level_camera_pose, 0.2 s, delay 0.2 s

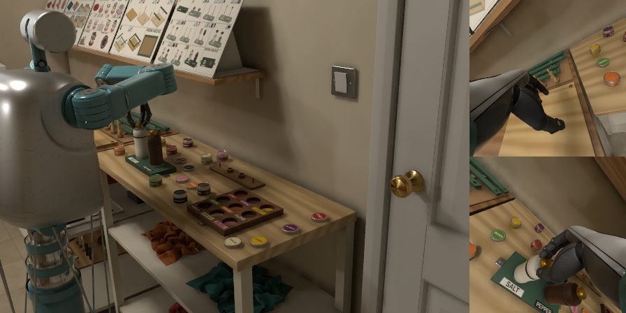R -387 499 1796, 0 100 0, 82 1 58, 23, tips 13 25 124, 24 58 126, 8 67 126. L -677 482 1961, 8 100 -5, -54 0 -84, 43, tips 15 -7 125, 15 -86 125, 6 -44 74. Base. Camera 656, -1 34 94, 100 4 0
R403625699500600500582501558023t500500500i500500500m500500500 L331621740508600495446500416043t500500500i500500500m500500500 B500500500

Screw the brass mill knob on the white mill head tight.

R404624698500600499550501587038t502496500i500515499m499506498 L331620740508600495446500416043
